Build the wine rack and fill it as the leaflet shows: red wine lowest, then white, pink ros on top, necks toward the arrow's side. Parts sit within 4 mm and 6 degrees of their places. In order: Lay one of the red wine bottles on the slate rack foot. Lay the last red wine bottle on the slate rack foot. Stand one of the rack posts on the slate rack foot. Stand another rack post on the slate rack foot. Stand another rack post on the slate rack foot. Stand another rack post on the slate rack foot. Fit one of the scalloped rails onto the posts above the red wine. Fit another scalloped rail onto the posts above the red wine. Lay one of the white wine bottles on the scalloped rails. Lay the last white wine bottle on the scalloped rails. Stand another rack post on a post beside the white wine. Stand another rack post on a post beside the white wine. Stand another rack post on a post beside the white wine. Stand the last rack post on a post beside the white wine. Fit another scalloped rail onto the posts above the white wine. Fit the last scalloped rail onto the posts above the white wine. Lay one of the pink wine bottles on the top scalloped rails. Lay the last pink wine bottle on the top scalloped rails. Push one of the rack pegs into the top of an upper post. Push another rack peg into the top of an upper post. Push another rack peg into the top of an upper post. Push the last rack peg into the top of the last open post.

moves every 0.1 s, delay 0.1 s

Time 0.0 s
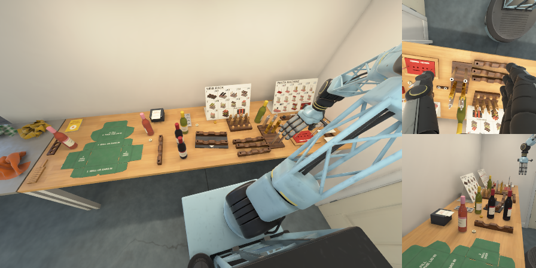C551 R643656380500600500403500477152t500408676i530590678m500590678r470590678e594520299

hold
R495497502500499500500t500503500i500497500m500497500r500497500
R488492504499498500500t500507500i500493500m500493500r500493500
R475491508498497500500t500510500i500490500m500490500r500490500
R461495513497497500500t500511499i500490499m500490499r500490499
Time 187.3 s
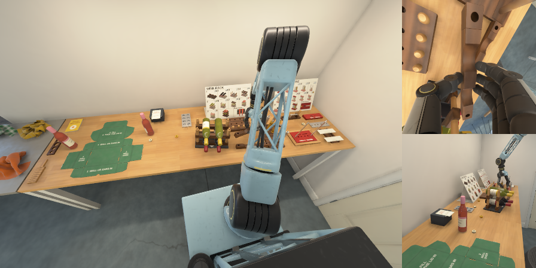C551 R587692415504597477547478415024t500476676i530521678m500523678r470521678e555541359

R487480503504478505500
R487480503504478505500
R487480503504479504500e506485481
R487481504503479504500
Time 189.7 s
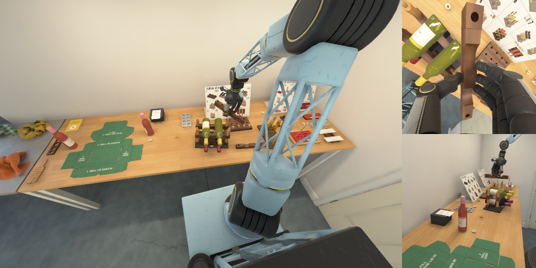C551 R545658428502599516567487573024t500476676i530521678m500523678r470521678e555517327

R477499506505478497500
R477499506504478496500
R477500506504479496500e500501502
R477500506504479495500e500501503
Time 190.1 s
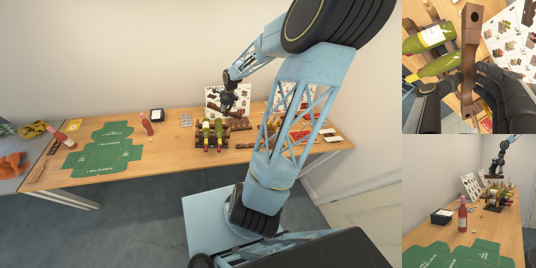C551 R536657431501597523541479589024t500476676i530521678m500523678r470521678e554517327

R477500507505479495500
R474499507505479495500
R469500509504483496500
R468502509503487496500
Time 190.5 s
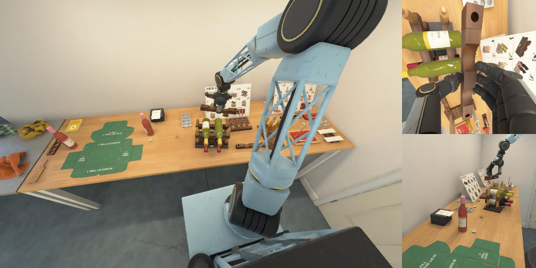C551 R526658434500596529511471595024t500476676i530521678m500523678r470521678e553518328

R478507507
R489512503
R498509500500500500500
hold
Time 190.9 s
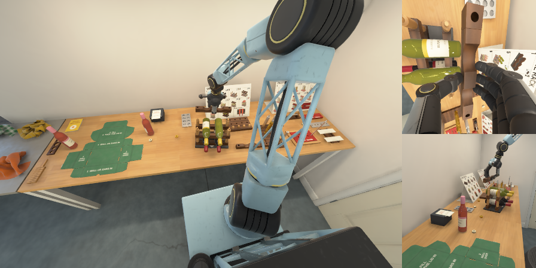C551 R518661436501595531503469595024t500476676i530521678m500523678r470521678e549520332

hold
hold
hold
hold
hold
